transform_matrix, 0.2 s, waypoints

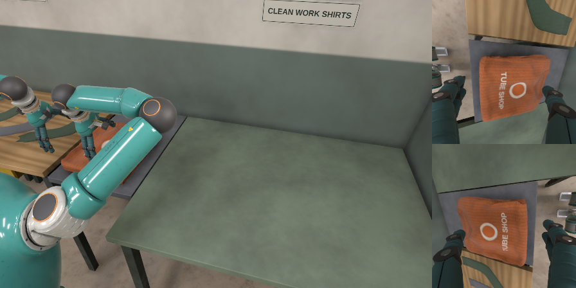R 433 -94 202, 37 0 -93, -93 0 -37, 126, tips 0 -76 146, 12 74 147, -12 74 147. L 434 93 202, 38 0 -93, 93 2 38, 126, tips 0 75 145, 12 -74 146, -12 -74 147. Base. Camera -217 -702 787, 77 22 -60, 28 -96 0
right matrix: -0.003 -0.928 0.374 0.433 -1.000 0.001 -0.004 -0.094 0.003 -0.374 -0.928 0.202; gripper: 0.126; thumb: 0.000 -0.076 0.146; index: 0.012 0.074 0.147; middle: -0.012 0.074 0.147
left matrix: -0.014 0.925 0.380 0.434 1.000 0.015 0.001 0.093 -0.005 0.380 -0.925 0.202; gripper: 0.126; thumb: 0.000 0.075 0.145; index: 0.012 -0.074 0.146; middle: -0.012 -0.074 0.147
base: 0.000 0.000 0.000

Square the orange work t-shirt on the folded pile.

done
